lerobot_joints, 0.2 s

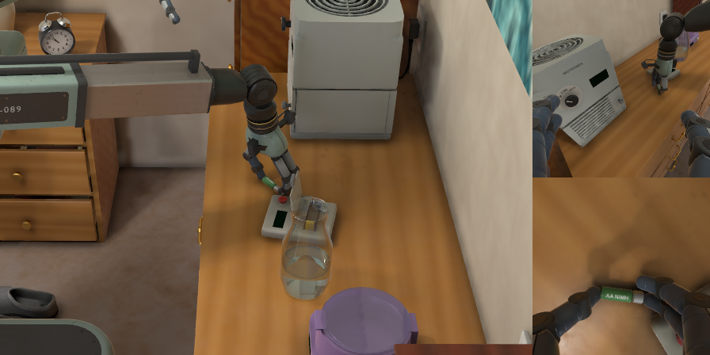R joints -21 80 205 3 -70 61, 658 80 838, 14 10 -98, 76 -65 4, 41, tips 0 -30 145, 12 24 145, -12 32 147. L joints 51 91 14 65 -88 -15, 503 373 1093, 73 -54 -41, -67 -69 -27, 126, tips 0 75 145, 12 -74 147, -12 -74 147. Torso joints 679. Camera 604 -1325 1956, 2 78 -62, 100 -1 2
{"right_j1.pos": -21.4, "right_j2.pos": 79.9, "right_j3.pos": 205.5, "right_j4.pos": 2.6, "right_j5.pos": -70.2, "right_j6.pos": 61.1, "right_grip.pos": 32, "right_thumb_x.pos": 0.0, "right_thumb_y.pos": -30.2, "right_thumb_z.pos": 145.1, "right_index_x.pos": 11.5, "right_index_y.pos": 23.9, "right_index_z.pos": 145.3, "right_middle_x.pos": -11.5, "right_middle_y.pos": 31.8, "right_middle_z.pos": 146.7, "left_j1.pos": 50.6, "left_j2.pos": 90.8, "left_j3.pos": 13.8, "left_j4.pos": 65.4, "left_j5.pos": -87.9, "left_j6.pos": -15.2, "left_grip.pos": 100, "left_thumb_x.pos": 0.0, "left_thumb_y.pos": 75.2, "left_thumb_z.pos": 145.4, "left_index_x.pos": 11.5, "left_index_y.pos": -74.1, "left_index_z.pos": 146.5, "left_middle_x.pos": -11.5, "left_middle_y.pos": -74.1, "left_middle_z.pos": 146.5, "t1.pos": 679.0}

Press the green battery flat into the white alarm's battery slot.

{"right_j1.pos": -21.5, "right_j2.pos": 80.4, "right_j3.pos": 203.7, "right_j4.pos": 2.4, "right_j5.pos": -70.5, "right_j6.pos": 61.0, "right_grip.pos": 20, "right_thumb_x.pos": 0.0, "right_thumb_y.pos": -22.4, "right_thumb_z.pos": 143.4, "right_index_x.pos": 11.5, "right_index_y.pos": 22.2, "right_index_z.pos": 144.9, "right_middle_x.pos": -11.5, "right_middle_y.pos": 20.9, "right_middle_z.pos": 144.8, "left_j1.pos": 50.6, "left_j2.pos": 90.8, "left_j3.pos": 13.8, "left_j4.pos": 65.4, "left_j5.pos": -87.9, "left_j6.pos": -15.2, "left_grip.pos": 100, "left_thumb_x.pos": 0.0, "left_thumb_y.pos": 75.2, "left_thumb_z.pos": 145.4, "left_index_x.pos": 11.5, "left_index_y.pos": -74.1, "left_index_z.pos": 146.5, "left_middle_x.pos": -11.5, "left_middle_y.pos": -74.1, "left_middle_z.pos": 146.5, "t1.pos": 679.0}
